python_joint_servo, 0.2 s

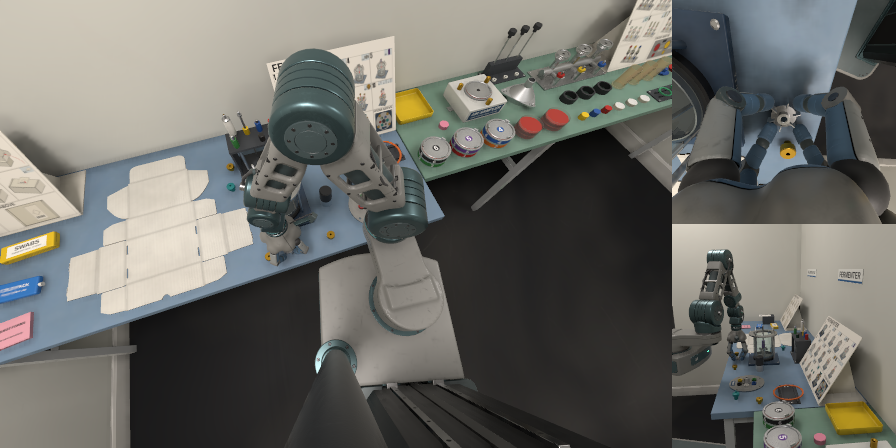R joints -9 -75 25 136 0 19 -71, 251 294 19, 0 -1 -100, -91 42 0, 44, tips 0 -31 157, 30 0 157, 0 32 157, -27 0 156. Torso joints 587. Base. Camera -1 160 756, 40 -2 -92, -6 -100 0
arm.servo_j([-0.157, -1.310, 0.444, 2.373, -0.002, 0.330, -1.239])
arm.gripper.move(0.044)
arm.move_thumb(0.000, -0.031, 0.157)
arm.move_index(0.030, 0.000, 0.157)
arm.move_middle(0.000, 0.032, 0.157)
arm.move_ring(-0.027, 0.000, 0.156)
torso.move(0.587)
base.move(0.000, 0.000, 0.000)

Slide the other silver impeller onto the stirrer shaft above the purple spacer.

arm.servo_j([-0.157, -1.310, 0.425, 2.375, -0.002, 0.346, -1.239])
arm.gripper.move(0.029)
arm.move_thumb(0.000, -0.028, 0.156)
arm.move_index(0.029, 0.000, 0.157)
arm.move_middle(0.000, 0.026, 0.155)
arm.move_ring(-0.026, 0.000, 0.156)
